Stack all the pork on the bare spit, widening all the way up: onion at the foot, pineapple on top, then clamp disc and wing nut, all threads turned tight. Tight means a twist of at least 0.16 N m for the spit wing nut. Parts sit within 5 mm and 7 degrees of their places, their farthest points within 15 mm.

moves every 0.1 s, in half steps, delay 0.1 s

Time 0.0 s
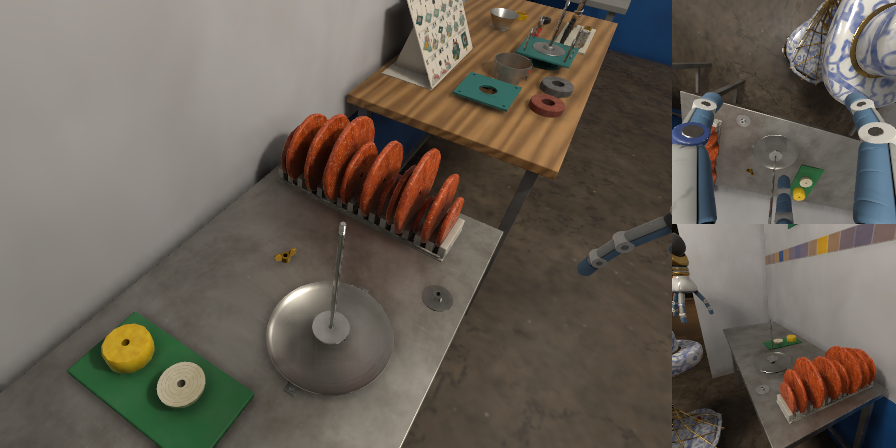C545 R604593327500600500430500429142t500418647i571541647m429541647e623523249

hold
R500494500
R500482500e500482500
R500466500e500464500
R500452500e500454500
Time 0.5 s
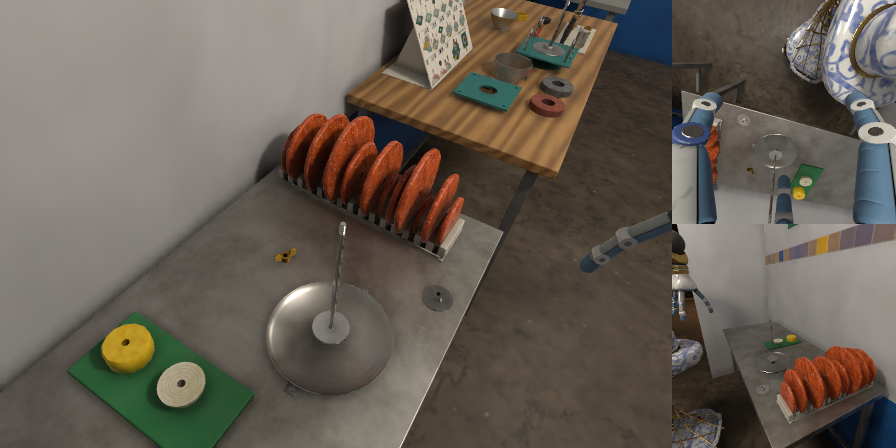C545 R604590327500600500430500429142t500418647i571541647m429541647e623522249

R500446500e500456500
R500450500e500458500
R500456500e500458500
R500460500e500458500
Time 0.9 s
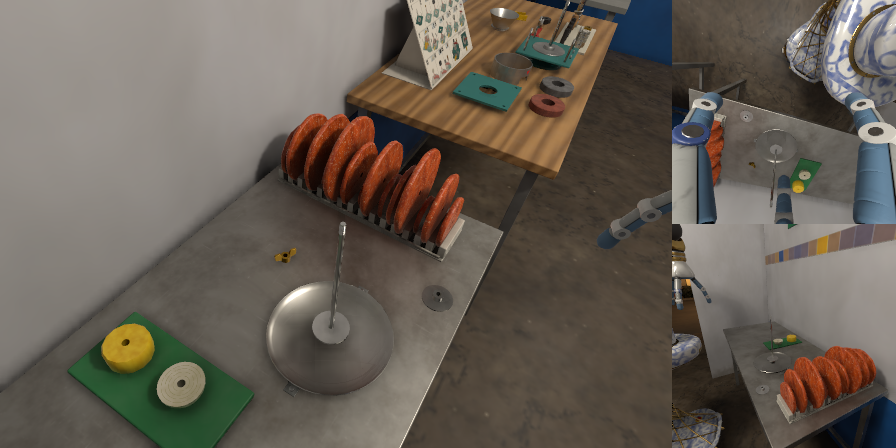C545 R604580327500600500430500429142t500418647i571541647m429541647e623512249

R500464500e500456502
R500476500e500462502
hold
hold
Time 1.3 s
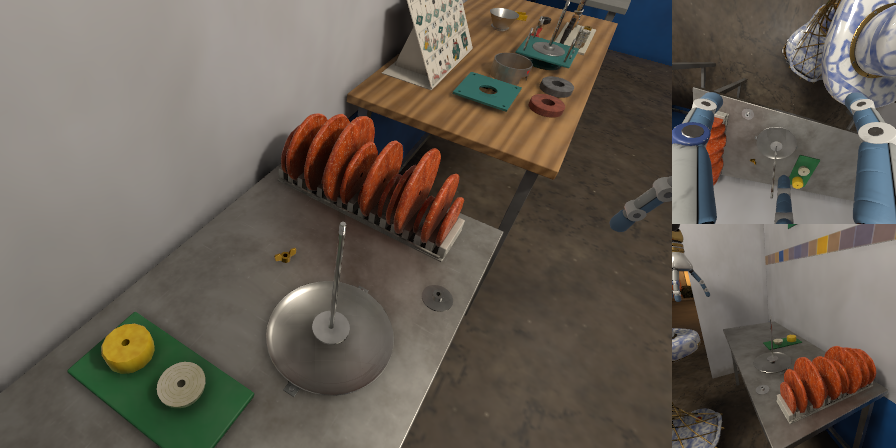C545 R604574327500600500430500429142t500418647i571541647m429541647e623504249

hold
hold
hold
B501499501
B506495502
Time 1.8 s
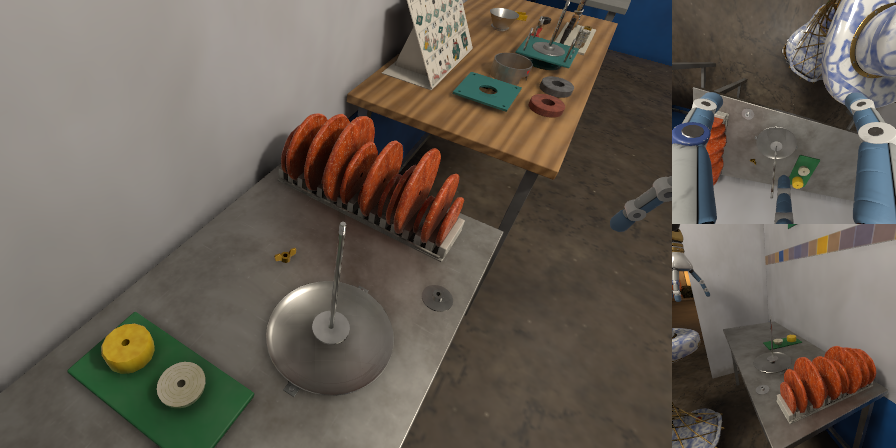C545 R604574327500600500430500429142t500418647i571541647m429541647e623503249

B513488505
B520481508
B527475512
B533470514
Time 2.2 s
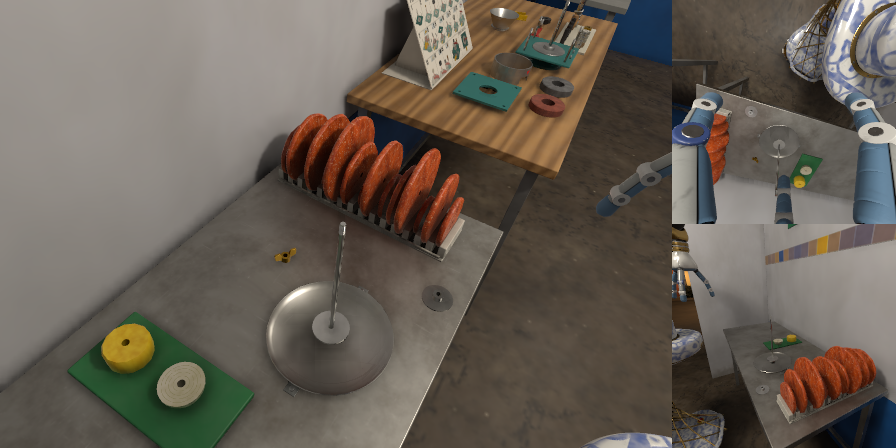C545 R602574335500600500431500427142t500418647i571541647m429541647e623503255

B539465516
B543461518
B546458520
B549456521
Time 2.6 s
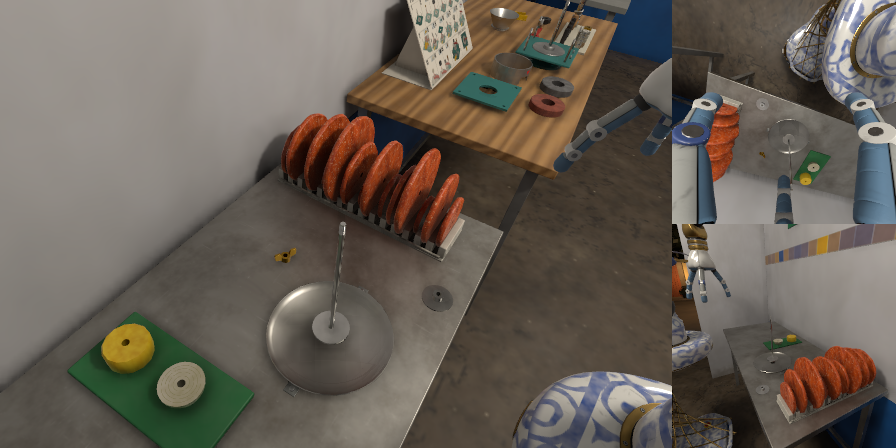C545 R596574356500600500435500424142t500418647i571541647m429541647e621503276

B552454522
R499500504 B552454522
B551454521
B548457520
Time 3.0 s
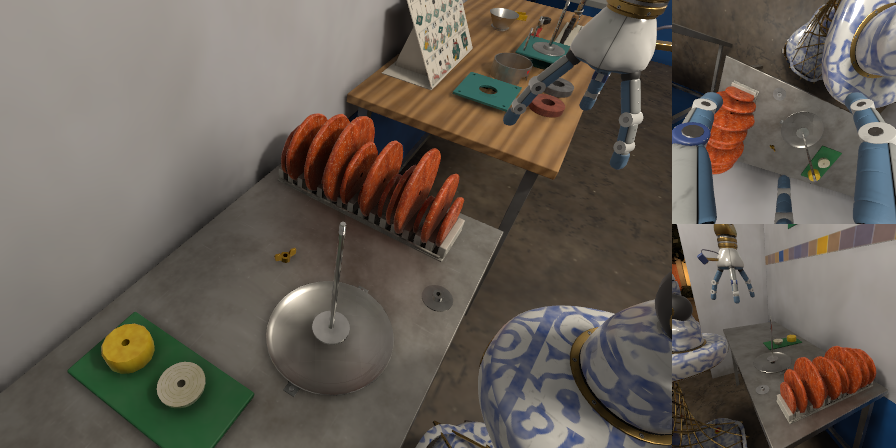C545 R587574383500600500440500420142t500418647i571541647m429541647e617503304

B545460519
B541463517
B536467515
B530472513
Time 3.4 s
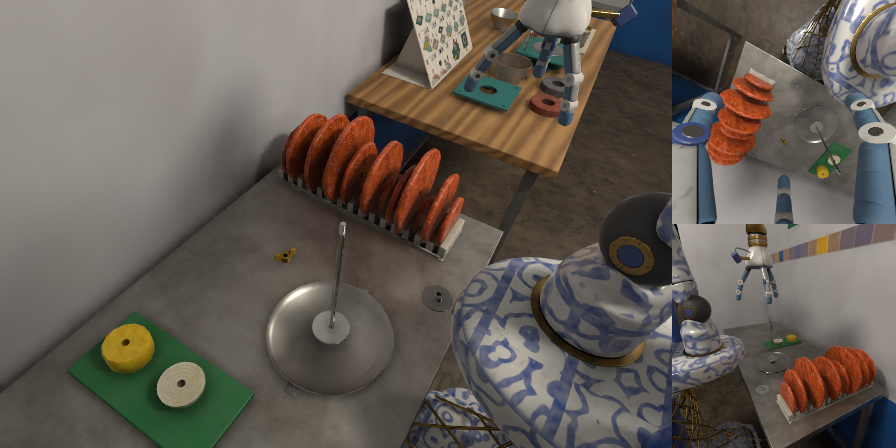C545 R579574405500600500444500417142t500418647i571541647m429541647e612503329

B524478510
B517484507
B510491505
hold
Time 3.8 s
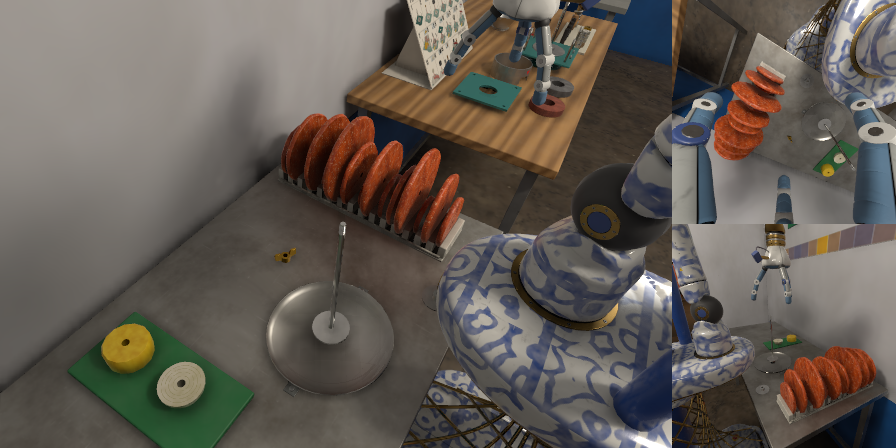C545 R574574416500600500446500416142t500418647i571541647m429541647e609503343

hold
hold
hold
R488498500500496500500
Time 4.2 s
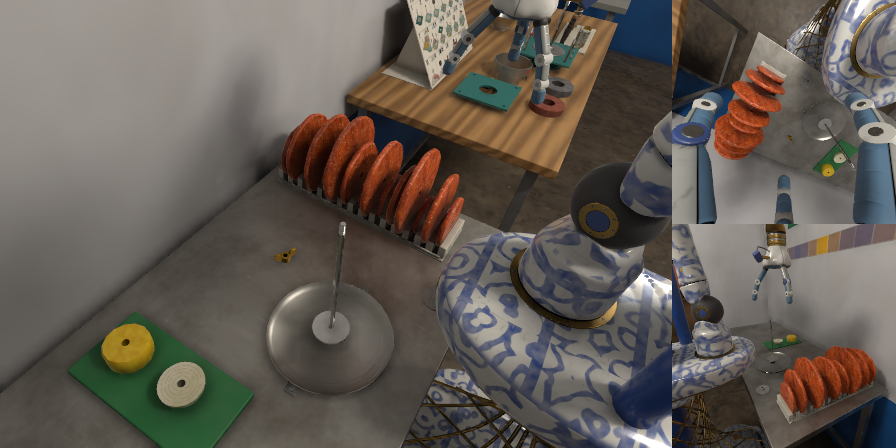C545 R573574416500600500447500415142t500418647i571541647m429541647e609503344

R471498492500490500500t500503500i498499500m502499500
R446496485500482500500t500508500i493496500m507496500
R425498479500474500500t500512500i490494500m510494500
R407502467500470500500t500511500i491495500m509495500
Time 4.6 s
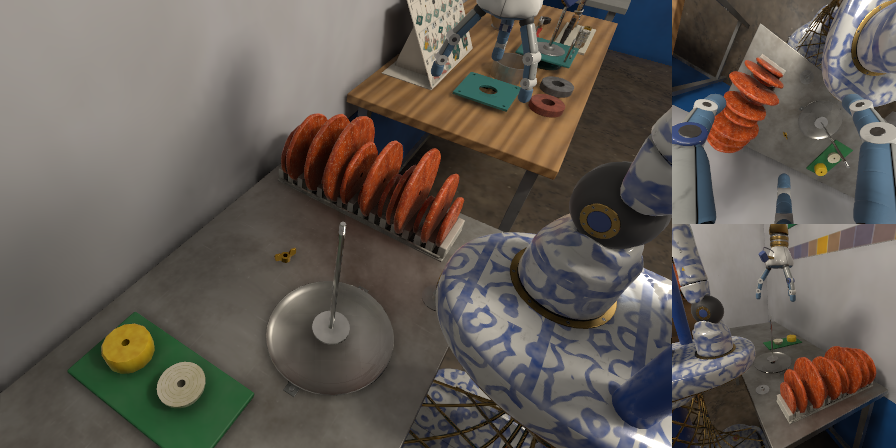C545 R566573414500600500455500411137t500424647i566538647m434538647e608503345

R394506457500468502500t500508500i491495500m509495500
R392512446500470502500t500506500i491495500m509495500
R394520438500470502500t500505500i491495500m509495500
R399528435500472502500t500505500i491495500m509495500
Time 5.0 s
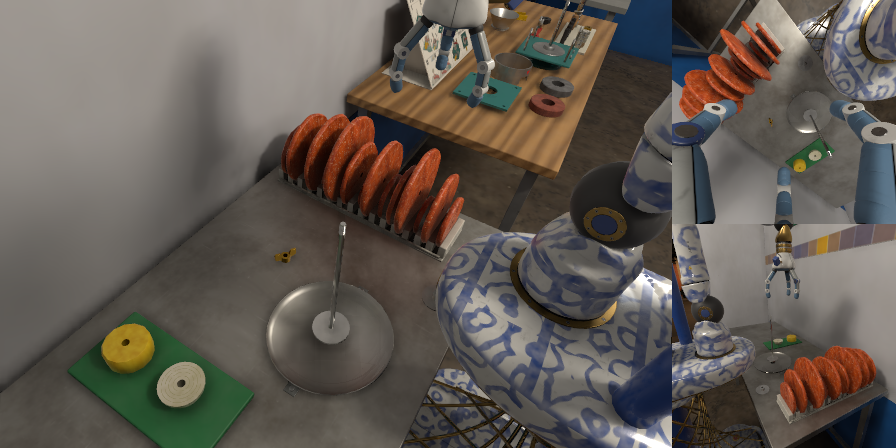C545 R544575405500600500476500403112t500435647i555532647m445532647e603502350

R403534434500474502500t500506500i497498500m503498500
R407540433498474502500t500507500i497498500m503498500
R408544431498474502500t500501500i495497500m505497500
R408550429500474502500t500512500i479488497m521488497
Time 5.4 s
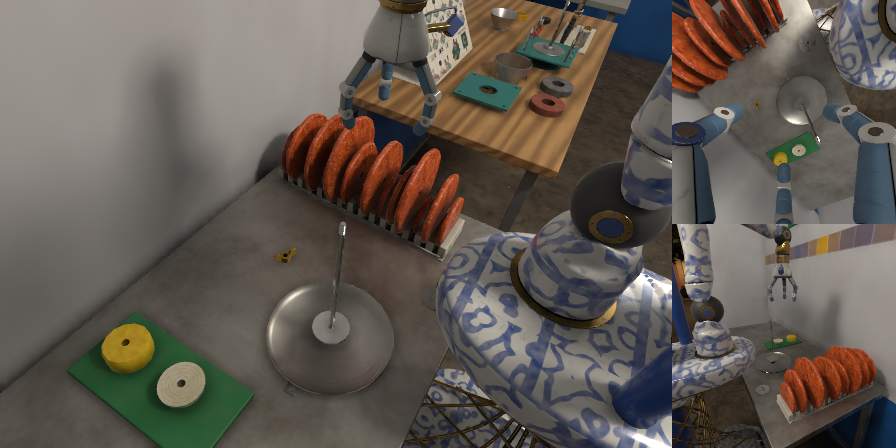C545 R524583392501600500495500400098t500442647i549528647m451528647e595502355

R410556427500474502500t500501500i499500500m501500500
R416560428500476502500t500506500i496498500m504498500
R418562431500478502500t500497500i510506501m490506501
R421566434498478502500
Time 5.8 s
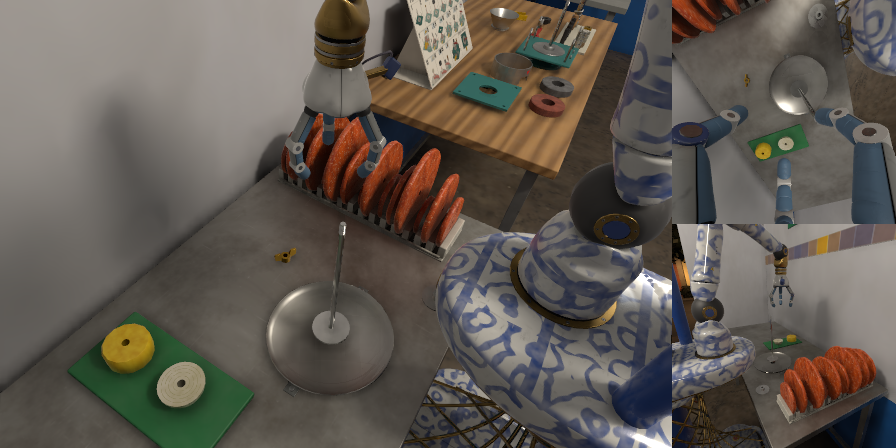C545 R505594377501600500513500401083t500447647i541524647m459524647e581504360

R421570436497478504500
R423574436499480504500t500499499
R427576437500482502500
R427582437500484502500
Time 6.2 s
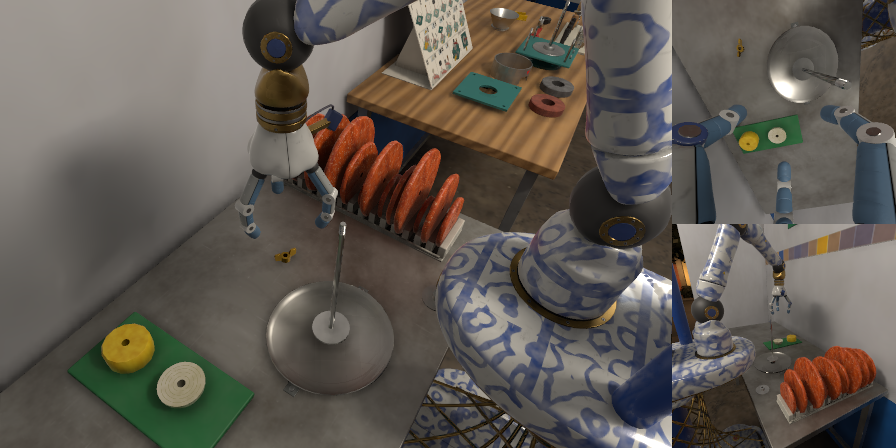C545 R489609363501600500528500404093t500445647i547527647m453527647e564510364

R426586441500486502500
R428590441500484502500
R430592443500484502500
R431594446499484504500
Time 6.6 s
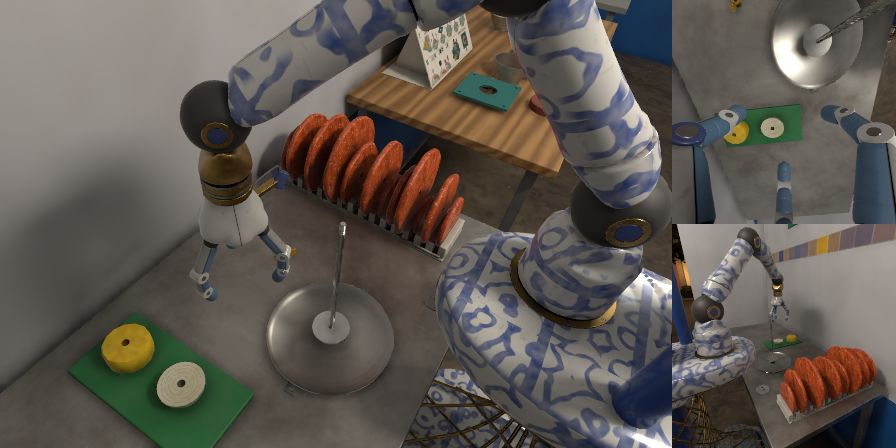C545 R474627351501600500539499408093t500445646i547527647m453527647e545522363

R433596448499484504500
R436598451502484502500
R436602453502484502500
R439598457500484502500
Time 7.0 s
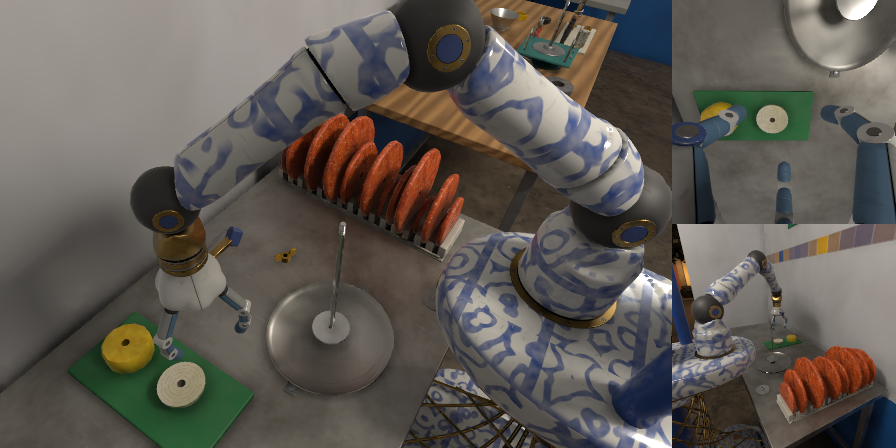C545 R460647340501600500550500413093t500445646i547527647m453527647e528540358

R446592463499486504500
R459578471499490504500
R471560480500492502500
R483536491
